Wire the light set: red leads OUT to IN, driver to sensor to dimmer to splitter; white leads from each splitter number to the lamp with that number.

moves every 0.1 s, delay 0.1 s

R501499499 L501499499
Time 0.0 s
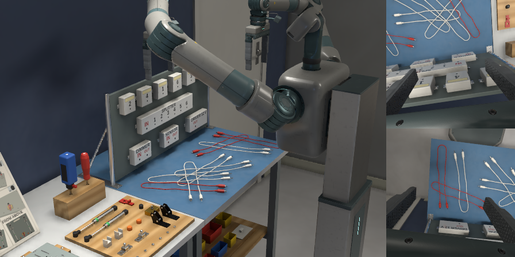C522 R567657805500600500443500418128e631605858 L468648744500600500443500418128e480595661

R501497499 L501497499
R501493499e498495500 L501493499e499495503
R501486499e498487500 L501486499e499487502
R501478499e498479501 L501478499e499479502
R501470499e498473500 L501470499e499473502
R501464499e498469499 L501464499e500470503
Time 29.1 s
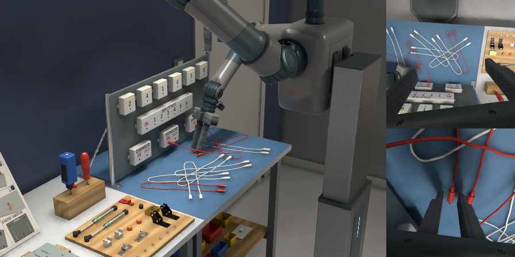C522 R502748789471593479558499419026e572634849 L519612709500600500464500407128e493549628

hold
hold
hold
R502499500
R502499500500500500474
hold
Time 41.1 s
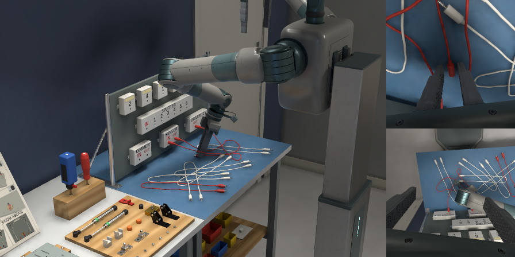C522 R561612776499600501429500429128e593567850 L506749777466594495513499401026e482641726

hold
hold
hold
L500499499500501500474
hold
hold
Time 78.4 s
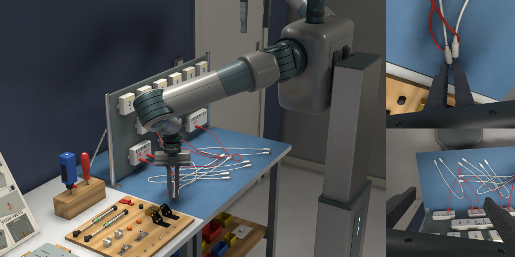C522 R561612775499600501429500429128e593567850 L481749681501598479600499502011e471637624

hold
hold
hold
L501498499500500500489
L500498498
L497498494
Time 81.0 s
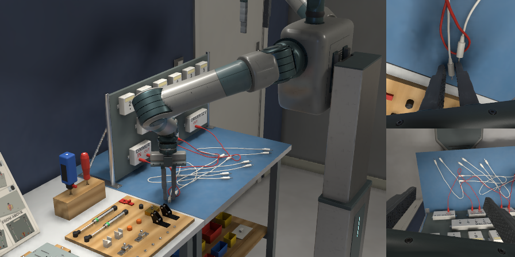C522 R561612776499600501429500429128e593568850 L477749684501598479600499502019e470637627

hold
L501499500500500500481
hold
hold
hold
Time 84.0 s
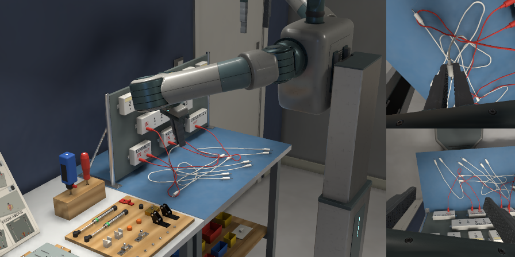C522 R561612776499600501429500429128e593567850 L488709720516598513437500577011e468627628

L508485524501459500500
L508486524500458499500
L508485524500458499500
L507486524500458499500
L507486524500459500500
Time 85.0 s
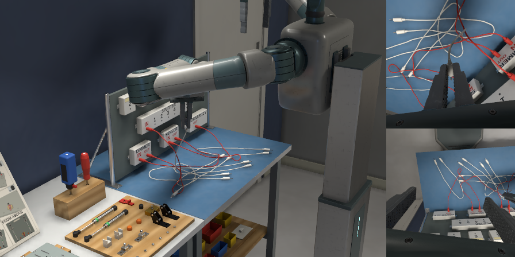C522 R561612776499600501429500429128e593567850 L492699739496598520402500478011e463628645

L502489527500459501500
L500490529500459501500
L496493532500459501500
L489498535501460500500e501503550
L474509538501470500500
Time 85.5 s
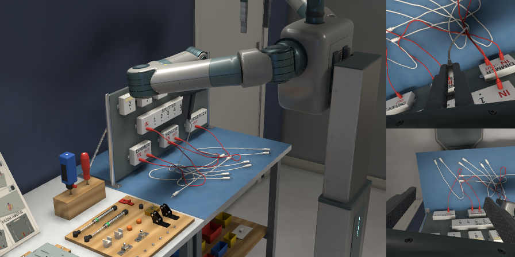C522 R561612776499600501429500429128e593567850 L492696750485598514428499431011e461629664

L459519538501482500500
L454525534
L457524528501497501500
L470516518
hold
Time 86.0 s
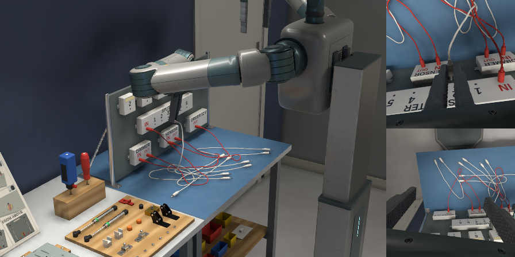C522 R561612776499600501429500429128e593567850 L477703764483598511445500417011e462632675

L494503503
hold
hold
hold
hold
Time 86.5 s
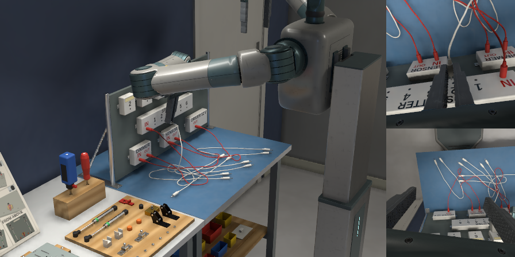C522 R561612776499600501429500429128e593567850 L474705765482598512445500417011e462634676

hold
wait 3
L500499500
L499499501
L497499502
L496499503
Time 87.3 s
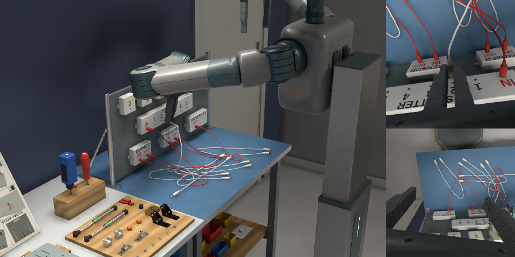C522 R561612776499600501429500429128e593567850 L474705765482598512444500417011e462634676

L495499504
L495499504
L495498504
L494498504
L493498505
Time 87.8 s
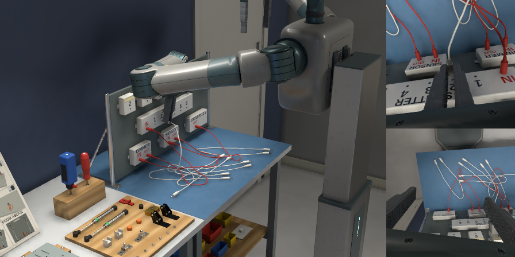C522 R561612776499600501429500429128e593567850 L472705766482598511445500417011e462634677

L493498505
L493498505
L493498505
L492497506
L491497507
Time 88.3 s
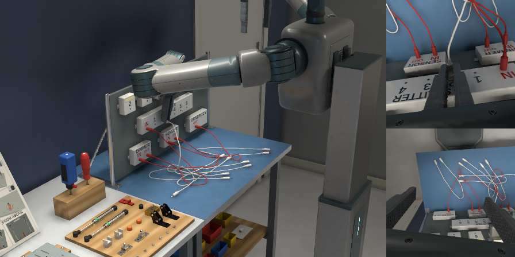C522 R561612776499600501429500429128e593567850 L470705768483598511444500417011e462633678

L489497508
L500500500500500500500
L501499500
hold
L502499499
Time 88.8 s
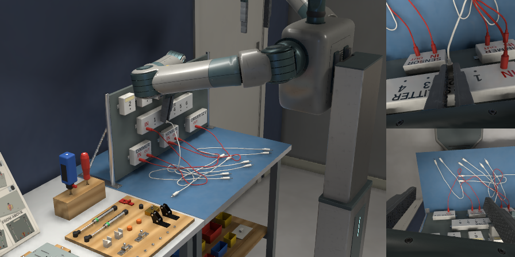C522 R561612776499600501429500429128e593568850 L470705768482598512445500417011e462634678

hold
hold
L501498500499500499515
L501498500499500500500
hold
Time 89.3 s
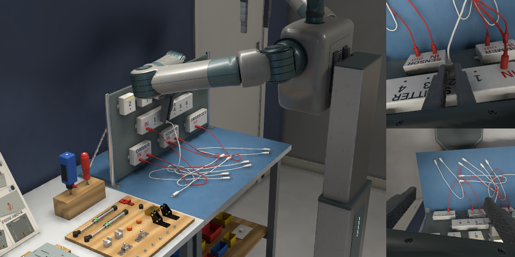C522 R561612776499600501429500429128e593567850 L470705768482598512445500417026e462634678

hold
L502498499
L506491497
L512482493
L525473484
L538471473500499499500
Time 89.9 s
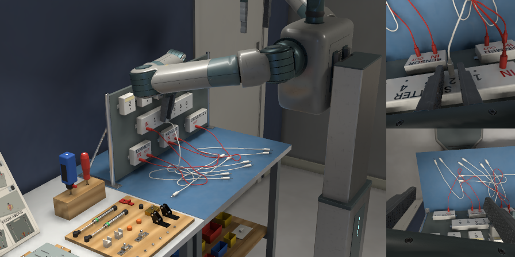C522 R561612776499600501429500429128e593567850 L471703768482598511445499417026e462633678

L542481457500490499500e498493481
L538495444499480498500e498501471
L527509436498470496500e500509464
L517519433498464495500e502515458
L508524435498461495500
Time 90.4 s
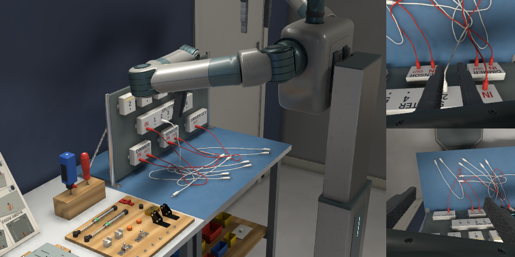C522 R561612776499600501429500429128e593567850 L484697752482598508458500409026e461631669

L504527436499460495500
L501527438499460495500
L499527439500460495500
L498529440500460495500
L497531441501460495500
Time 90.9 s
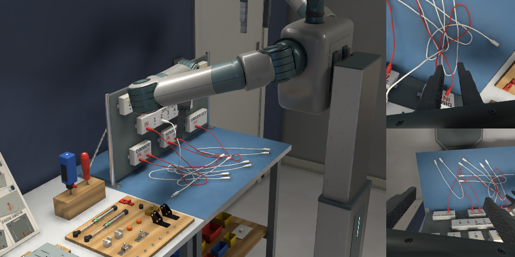C522 R561612776499600501429500429128e593567850 L485707728487599499510500400026e464638650

L497534441501461495500
L497537442502461496500e523507438
L497543444502462496500e524504441
L497549447503463497500
L498551457502471497500
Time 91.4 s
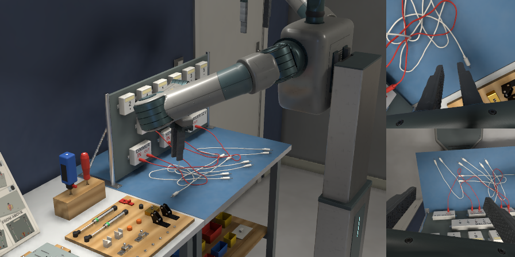C522 R561612776499600501429500429128e593567850 L484721706495600496559500419026e471642626

L499547469501479498500
L500534483
hold
hold
hold
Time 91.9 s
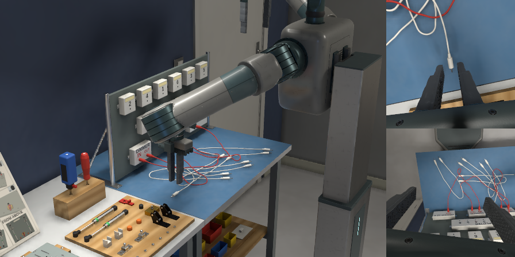C522 R561612776499600501429500429128e593568850 L483737694499600497579499439026e478645615

hold
hold
hold
hold
hold
L502499501
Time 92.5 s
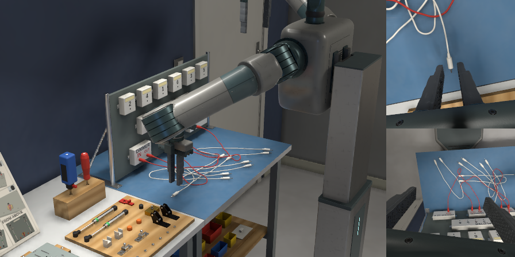C522 R561612776499600501429500429128e593568850 L483738693499600497579499439026e478646615

hold
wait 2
L501509500
L501519500
L501527500
L501529500
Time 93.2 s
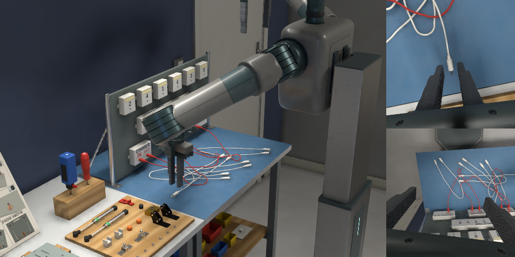C522 R561612776499600501429500429128e593568850 L483741694499600497579499439026e478647615

L501526500
L501521500501499501500
L501513500
hold
L501502500500500500500
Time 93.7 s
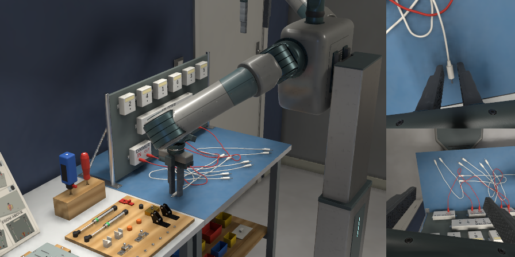C522 R561612776499600501429500429128e593568850 L483750694499600497579500439026e479651616

hold
hold
hold
L501499500500500500474
hold
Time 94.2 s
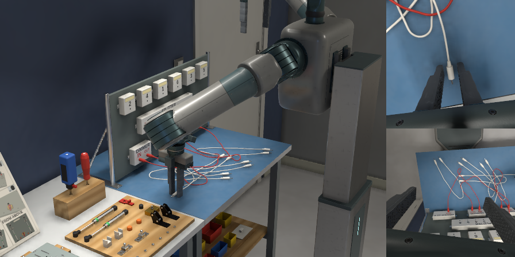C522 R561612776499600501429500429128e593568850 L483751694499600497579499439026e479652617

hold
hold
L501495501
L501480501500503501500
L500461503500506501500e495482497
L498441505500513500500e492471496
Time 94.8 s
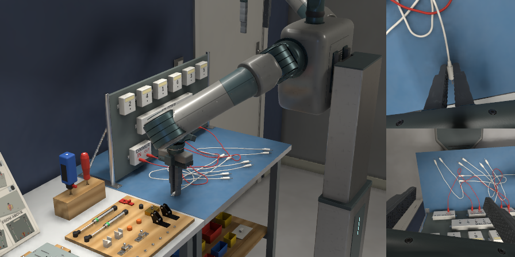C522 R561612776499600501429500429128e593568850 L482748694498600497579500438011e479651616

L496427507500520500500
L494420510500528499500
L493418511500534500500
L492420513499538500500
L492423513499540500500
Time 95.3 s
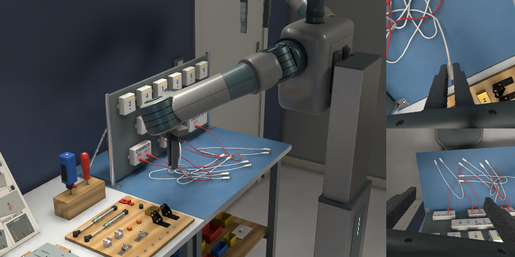C522 R561612776499600501429500429128e593567850 L480720697498600499556500417011e476639615

L492426514499541500500e489470510
L491429514500541499500e490470512
L490431515500541500500e490470512
L489433516500541500500
L486435517499541500500
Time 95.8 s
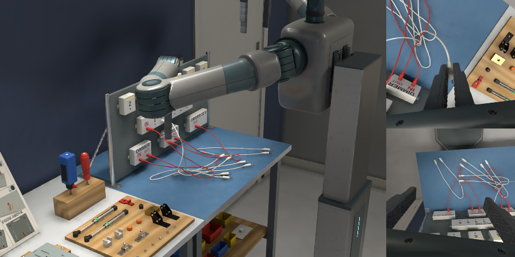C522 R561612776499600501429500429128e593567850 L476693702497600500504500400011e473627617

L483438520499541500500
L475445525499540500500
L466456530500537500500
L455480535500527500500
L448503538e486503540
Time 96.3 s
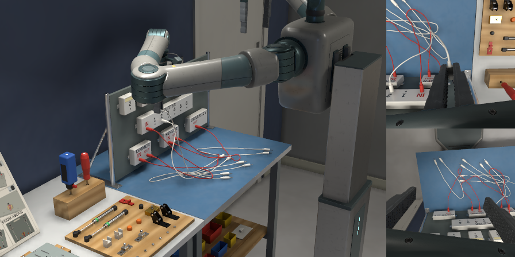C522 R561612776499600501429500429128e593567850 L466672711498600501454500411011e468619626

L450518535500507501500e488507537
L457522529
L471516519
L485509510
hold
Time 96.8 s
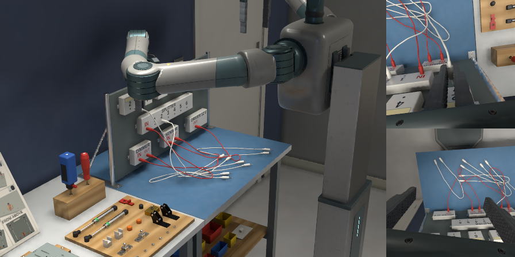C522 R561612776499600501429500429128e593567850 L449677723498600501445500416011e464620638

hold
hold
hold
hold
hold
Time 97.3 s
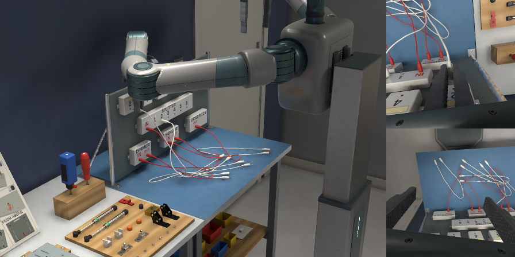C522 R561612776499600501429500429128e593567850 L448678723498600501445500416011e464621639

L498499502
L495499504
L492498506
L491498507
L489498508
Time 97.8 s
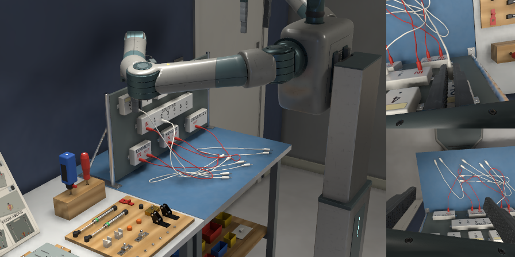C522 R561612776499600501429500429128e593567850 L446678725498600501446500416011e463621640

L488498509
L487498509
L487498510
L487498509
hold
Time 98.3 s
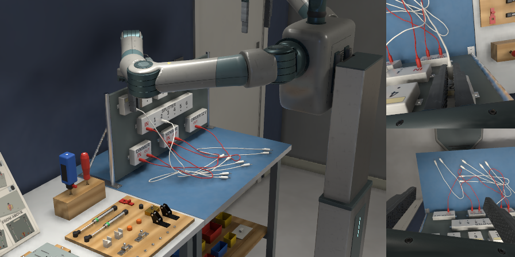C522 R562612775499600501429500429128e593568850 L444677726500600499445500416011e463621644

L492499506
L497499502
L499499501
hold
hold
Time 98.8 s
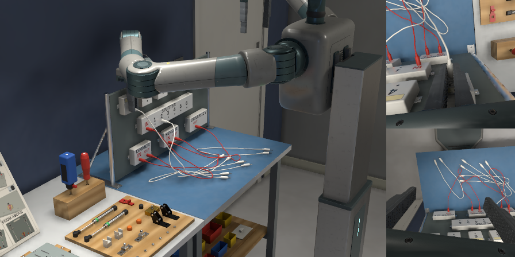C522 R561612776499600501429500429128e593568850 L443678727499600500445499416011e462621645

hold
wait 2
L497498503
L496498504
L495498505
L493498506
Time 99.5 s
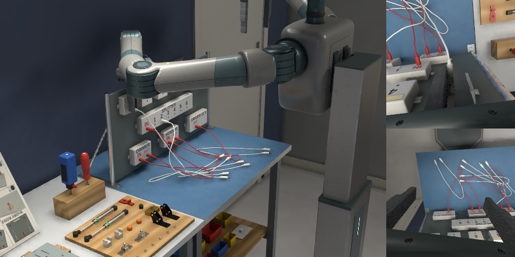C522 R561612776499600501429500429128e593568850 L443678727499600500445500416011e462621644

hold
L492498506
L491498507
hold
L491498507
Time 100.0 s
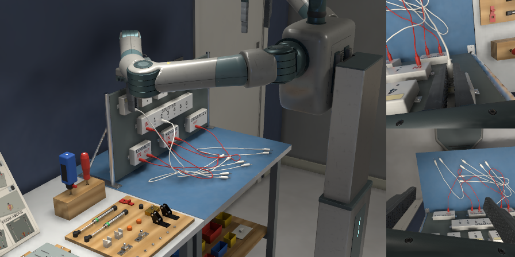C522 R561612775499600501429500429128e593568850 L443678727500600500445499416011e462621646

hold
hold
L491498507
hold
hold
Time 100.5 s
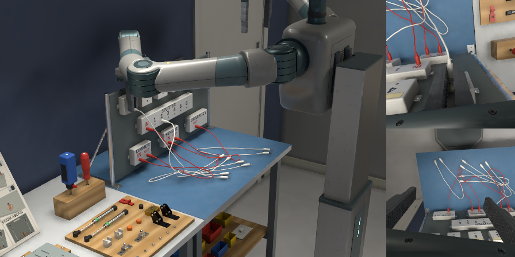C522 R562612775499600501429500429128e593568850 L442678727500600499445499416011e462621647

hold
hold
L495498504
L498498502
L499498502
hold
